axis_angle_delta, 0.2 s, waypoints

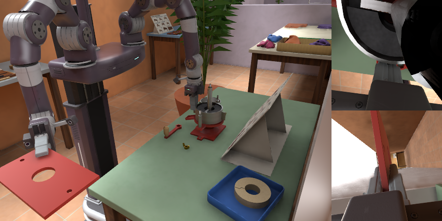R 297 -585 268, 79 -61 1, 0 -1 -100, 12. L 421 121 108, 1 0 -100, -13 -99 0, 3. Base. Camera 803 -874 622, -43 79 -44, 89 46 -4

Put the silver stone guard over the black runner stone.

right position: 0.0 0.0 0.2; rotation: -0.57 -0.82 0.00 1.0; gripper: 0.0
left position: -0.1 0.0 -0.2; rotation: -0.64 -0.73 0.22 0.1; gripper: 2.5
base: 0.0 0.0 0.0
